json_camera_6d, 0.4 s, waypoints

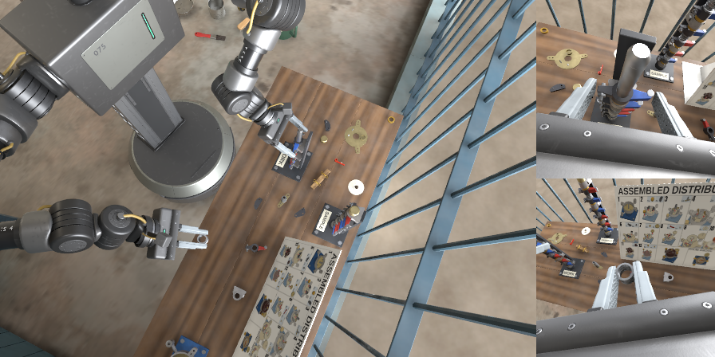R -161 146 877, 76 22 61, -7 96 -26, 22. L 86 -112 1097, 69 48 54, -43 87 -23, 79. Base. Camera 2016, 0 -25 -97
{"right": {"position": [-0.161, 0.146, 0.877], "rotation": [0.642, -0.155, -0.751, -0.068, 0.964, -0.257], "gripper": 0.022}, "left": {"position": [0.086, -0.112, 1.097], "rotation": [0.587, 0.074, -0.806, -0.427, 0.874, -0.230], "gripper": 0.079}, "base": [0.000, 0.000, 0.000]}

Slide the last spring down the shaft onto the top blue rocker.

{"right": {"position": [-0.098, 0.053, 0.911], "rotation": [0.641, -0.152, -0.752, -0.074, 0.963, -0.258], "gripper": 0.000}, "left": {"position": [0.054, -0.138, 1.061], "rotation": [0.582, 0.073, -0.810, -0.425, 0.876, -0.227], "gripper": 0.087}, "base": [0.000, 0.000, 0.001]}
